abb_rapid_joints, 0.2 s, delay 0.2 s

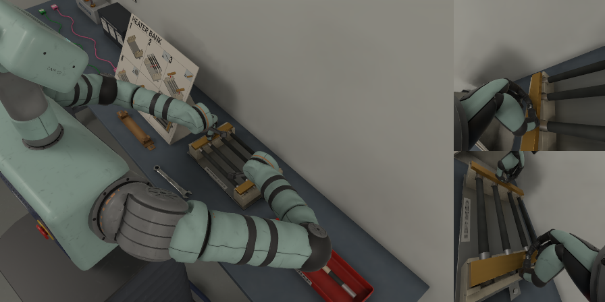R joints 47 51 -73 103 47 -52 62, 454 -142 58, 0 0 -100, 87 50 0, 2, tips 13 28 90, 16 49 91, 5 36 56. L joints 50 24 -68 87 53 -110 136, 486 87 58, 0 0 -100, -87 -50 0, 2, tips 14 -28 90, 16 -49 91, 6 -36 57. Torso joints 391. Base. Camera -108 -540 1011, 46 44 -77, 68 -74 -1
T_ROB_R: MoveAbsJ [46.7,51.0,-72.6,102.8,46.6,-51.8,61.8], vmax, fine, tool0;
T_ROB_R: g_MoveTo 2.1;
T_ROB_R: Set_thumb [13.4,28.1,90.0];
T_ROB_R: Set_index [16.0,49.2,91.2];
T_ROB_R: Set_middle [5.4,36.4,55.9];
T_ROB_L: MoveAbsJ [49.9,24.2,-67.8,86.8,52.9,-109.7,135.5], vmax, fine, tool0;
T_ROB_L: g_MoveTo 2.3;
T_ROB_L: Set_thumb [13.5,-27.8,89.8];
T_ROB_L: Set_index [15.9,-49.1,91.2];
T_ROB_L: Set_middle [5.5,-36.3,56.8];
Set_torso [391.2];
Set_base [0.0,0.0,0.0];

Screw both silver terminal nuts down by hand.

T_ROB_R: MoveAbsJ [42.5,47.8,-67.9,104.6,42.0,-65.3,78.9], vmax, fine, tool0;
T_ROB_R: g_MoveTo 0.0;
T_ROB_R: Set_thumb [17.1,45.7,79.2];
T_ROB_R: Set_index [18.7,32.2,79.8];
T_ROB_R: Set_middle [5.3,36.4,54.2];
T_ROB_L: MoveAbsJ [51.2,29.3,-71.6,90.7,48.8,-96.7,122.0], vmax, fine, tool0;
T_ROB_L: g_MoveTo 0.0;
T_ROB_L: Set_thumb [17.0,-45.4,80.0];
T_ROB_L: Set_index [18.9,-31.9,80.0];
T_ROB_L: Set_middle [5.5,-36.4,54.1];
Set_base [0.0,0.1,0.0];
